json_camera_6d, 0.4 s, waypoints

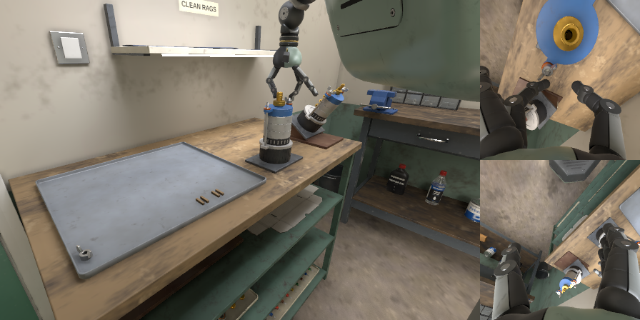R 395 -257 552, -2 92 40, -100 -1 -2, 126, tips 0 -75 145, 23 74 147, 0 74 147, -23 74 147. L 151 -226 818, -2 92 40, -96 -13 26, 35, tips 0 29 145, 23 -102 129, 0 -24 146, -23 -101 131. Base. Camera 343, 2 -92 -40
{"right": {"position": [0.395, -0.257, 0.552], "rotation": [0.015, 0.401, -0.916, -1.000, -0.010, -0.021], "gripper": 0.126, "thumb": [0.000, -0.075, 0.145], "index": [0.023, 0.074, 0.147], "middle": [0.000, 0.074, 0.147], "ring": [-0.023, 0.074, 0.147]}, "left": {"position": [0.151, -0.226, 0.818], "rotation": [-0.295, 0.373, -0.880, -0.955, -0.134, 0.263], "gripper": 0.035, "thumb": [0.000, 0.029, 0.145], "index": [0.023, -0.102, 0.129], "middle": [0.000, -0.024, 0.146], "ring": [-0.023, -0.101, 0.131]}, "base": [0.000, 0.000, 0.000]}

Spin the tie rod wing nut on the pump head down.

{"right": {"position": [0.394, -0.257, 0.551], "rotation": [0.015, 0.403, -0.915, -1.000, -0.009, -0.021], "gripper": 0.126, "thumb": [0.000, -0.075, 0.145], "index": [0.023, 0.074, 0.147], "middle": [0.000, 0.074, 0.147], "ring": [-0.023, 0.074, 0.147]}, "left": {"position": [0.160, -0.228, 0.798], "rotation": [-0.293, 0.374, -0.880, -0.956, -0.135, 0.261], "gripper": 0.039, "thumb": [0.000, 0.029, 0.145], "index": [0.023, -0.102, 0.130], "middle": [0.000, -0.028, 0.147], "ring": [-0.023, -0.103, 0.128]}, "base": [0.000, 0.000, 0.000]}
